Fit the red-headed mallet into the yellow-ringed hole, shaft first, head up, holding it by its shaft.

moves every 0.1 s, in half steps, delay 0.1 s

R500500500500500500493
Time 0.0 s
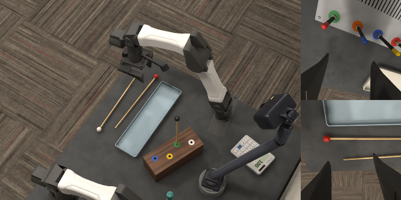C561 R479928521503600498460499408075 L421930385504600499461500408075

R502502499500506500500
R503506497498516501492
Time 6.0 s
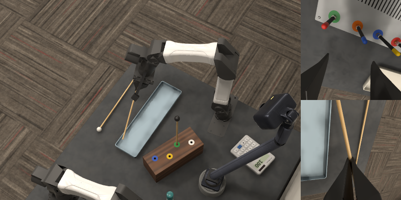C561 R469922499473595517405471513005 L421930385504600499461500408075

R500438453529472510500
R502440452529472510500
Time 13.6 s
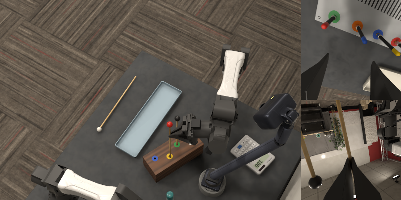C561 R497883437404524512488502401005 L421930385504600499461500408075

R496494508
R497496505500502500500
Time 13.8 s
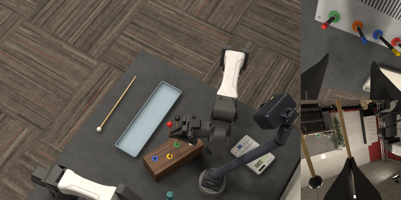C561 R497883438404524513487502401005 L421930385504600499461500408075

hold
hold
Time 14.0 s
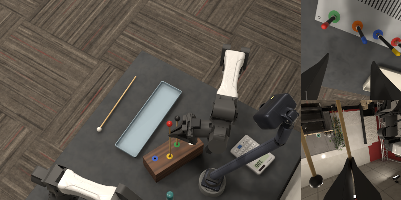C561 R497883438404524513487502401005 L421930385504600499461500408075

hold
R498498501
R497502503
R497508503498502501500
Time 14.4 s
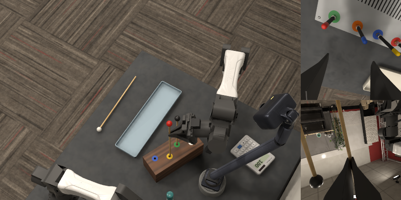C561 R497883438404524514487502401005 L421930385504600499461500408075

R497514503500502500500
hold
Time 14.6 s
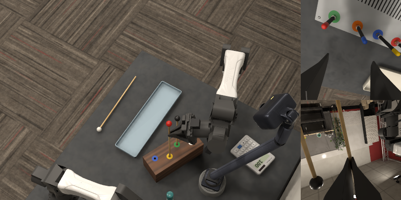C561 R496884438404524514486502401005 L421930385504600499461500408075

R498504501
hold
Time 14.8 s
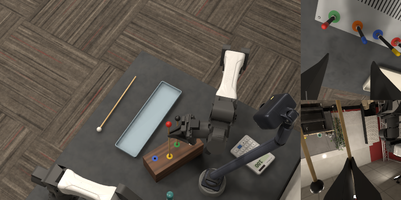C561 R496885438404524514486502401005 L421930385504600499461500408075

hold
R500520503498502501500
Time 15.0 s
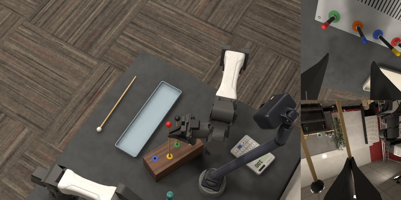C561 R496885438404524514486502401005 L421930385504600499461500408075

R501538504497504500500
R499552506
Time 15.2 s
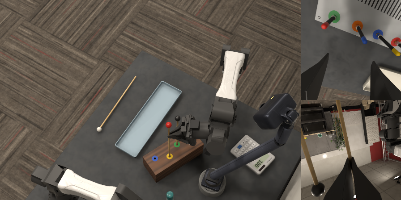C561 R496889439404524515485502401005 L421930385504600499461500408075

R499554506498504501500
R499554506498504501500
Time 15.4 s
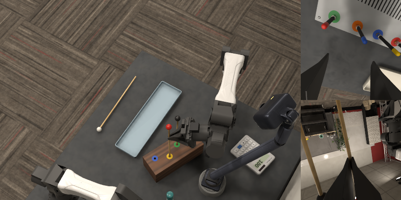C561 R497894439404524516484501401005 L421930385504600499461500408075

R499546508
R499534508498504501500
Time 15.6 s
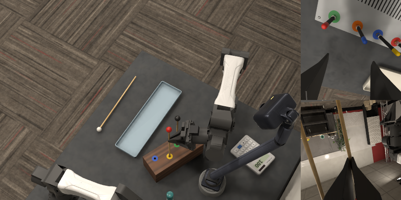C561 R497899439404524516483501401005 L421930385504600499461500408075

R499526506
hold
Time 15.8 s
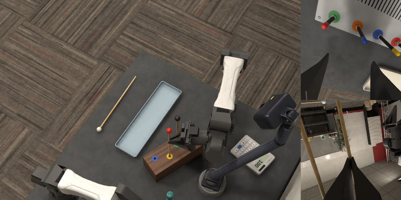C561 R497901439404524517483500401005 L421930385504600499461500408075

hold
hold
R499510506502502499523
